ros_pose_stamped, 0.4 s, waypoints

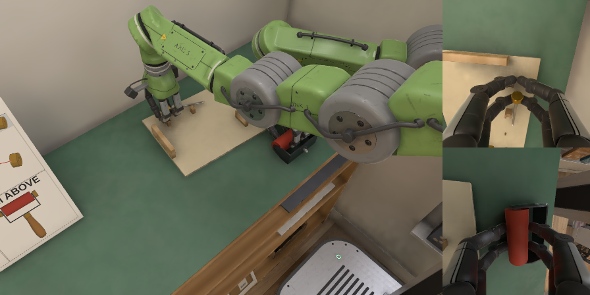R 408 40 25, -37 -1 -93, -93 3 37, 31, tips 18 -21 145, 18 26 147, -18 26 147, -18 -21 145. L 669 237 41, 0 0 -100, 100 -5 0, 0, tips 18 8 144, 18 -7 145, -18 -8 144, -18 9 144. Base. Camera 118 552 712, 44 -41 -80, -67 -74 1
right_pose: {position: {x: 0.4085, y: 0.0398, z: 0.0252}, orientation: {x: 0.686, y: -0.703, z: -0.128, w: 0.138}}
right_gripper: {position: 0.0312}
right_thumb: {thumb_x: 0.0185, thumb_y: -0.0213, thumb_z: 0.1454}
right_index: {index_x: 0.0184, index_y: 0.0260, index_z: 0.1470}
right_middle: {middle_x: -0.0184, middle_y: 0.0263, middle_z: 0.1466}
right_ring: {ring_x: -0.0184, ring_y: -0.0209, ring_z: 0.1452}
left_pose: {position: {x: 0.6690, y: 0.2374, z: 0.0410}, orientation: {x: 0.724, y: 0.690, z: -0.002, w: 0.002}}
left_gripper: {position: 0.0000}
left_thumb: {thumb_x: 0.0183, thumb_y: 0.0084, thumb_z: 0.1445}
left_index: {index_x: 0.0184, index_y: -0.0073, index_z: 0.1448}
left_middle: {middle_x: -0.0184, middle_y: -0.0077, middle_z: 0.1441}
left_ring: {ring_x: -0.0184, ring_y: 0.0092, ring_z: 0.1443}
base: {forward: 0.0000, left: 0.0000, turn_left: 0.000}

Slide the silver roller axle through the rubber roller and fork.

right_pose: {position: {x: 0.4086, y: 0.0398, z: 0.0254}, orientation: {x: 0.686, y: -0.703, z: -0.128, w: 0.137}}
right_gripper: {position: 0.0160}
right_thumb: {thumb_x: 0.0185, thumb_y: -0.0038, thumb_z: 0.1390}
right_index: {index_x: 0.0174, index_y: -0.0037, index_z: 0.1362}
right_middle: {middle_x: -0.0194, middle_y: -0.0044, middle_z: 0.1346}
right_ring: {ring_x: -0.0194, ring_y: 0.0064, ring_z: 0.1330}
left_pose: {position: {x: 0.6609, y: 0.2318, z: 0.0582}, orientation: {x: 0.707, y: 0.707, z: -0.002, w: 0.002}}
left_thumb: {thumb_x: 0.0183, thumb_y: -0.0096, thumb_z: 0.1351}
left_index: {index_x: 0.0184, index_y: 0.0174, index_z: 0.1305}
left_middle: {middle_x: -0.0184, middle_y: 0.0175, middle_z: 0.1301}
left_ring: {ring_x: -0.0184, ring_y: -0.0159, ring_z: 0.1303}
base: {forward: 0.0000, left: 0.0001, turn_left: 0.000}
